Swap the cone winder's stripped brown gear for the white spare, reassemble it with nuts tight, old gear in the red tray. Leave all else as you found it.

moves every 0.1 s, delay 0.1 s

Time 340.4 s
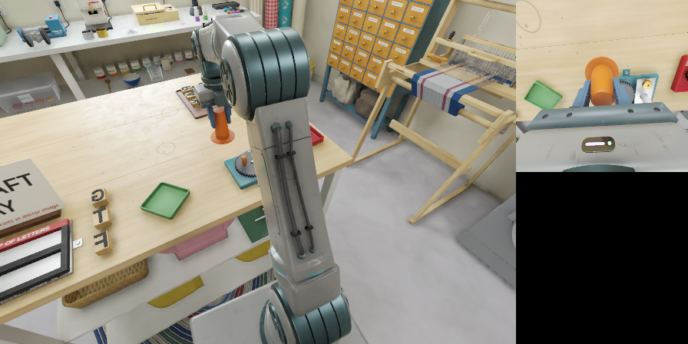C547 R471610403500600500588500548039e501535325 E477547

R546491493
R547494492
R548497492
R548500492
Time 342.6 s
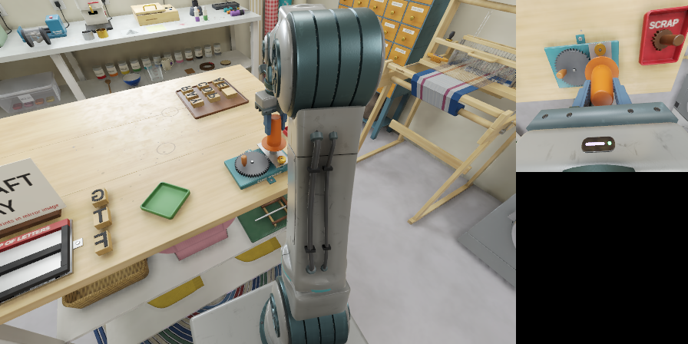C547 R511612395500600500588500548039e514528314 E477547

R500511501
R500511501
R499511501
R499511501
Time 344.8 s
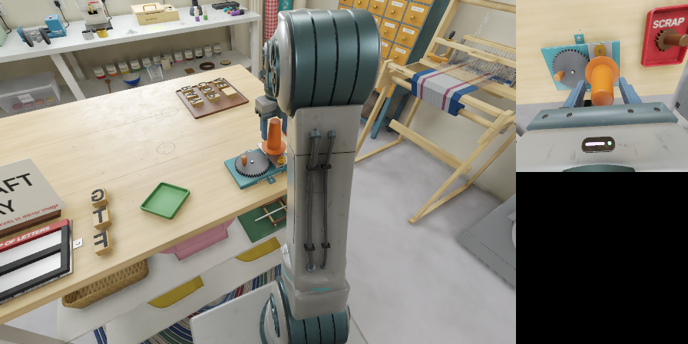C547 R511614395500600500588500548062e514529315 E477547

R500476502
R500470501
R499465501
R499464497
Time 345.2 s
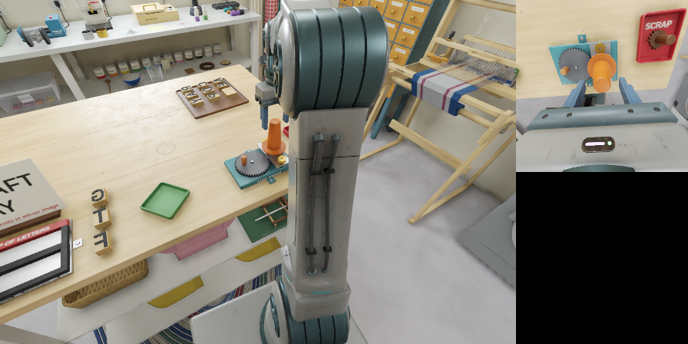C547 R511603395500600500588500548062e514527313 E477547

R500465490
R501472480
R502483471
R502493471
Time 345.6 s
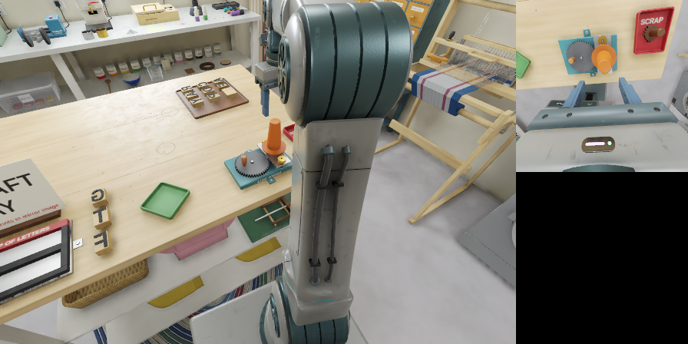C547 R511591391500600500588500548062e515525306 E477547

R501498477
R500501486
hold
R500501500
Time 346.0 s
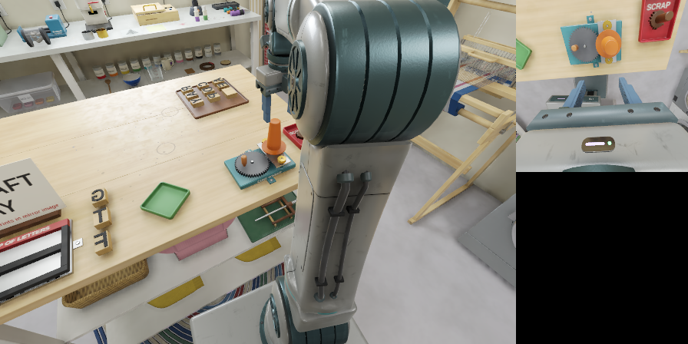C547 R512589380500600500588500548062e517523296 E477547

hold
hold
hold
hold
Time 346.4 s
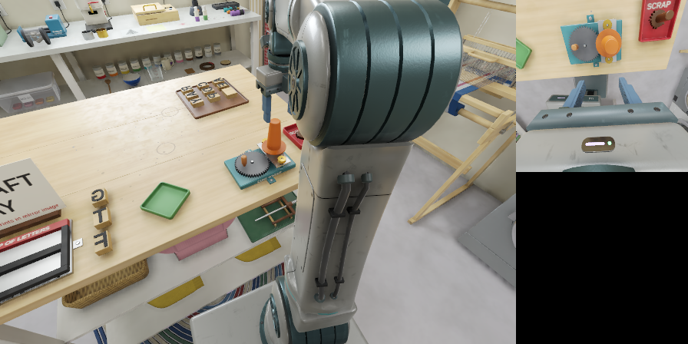C547 R512589380500600500588500548062e517523296 E477547

hold
hold
hold
hold
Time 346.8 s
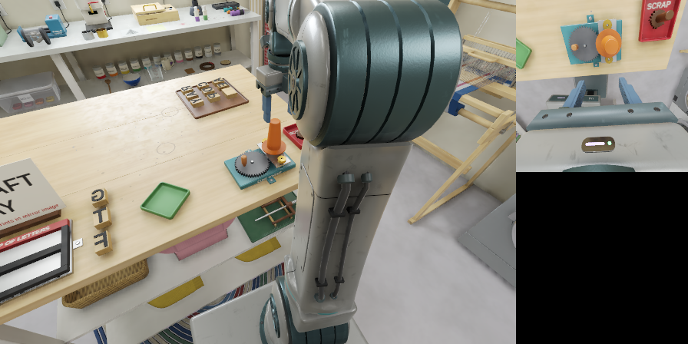C547 R512589380500600500588500548062e517523296 E477547

done
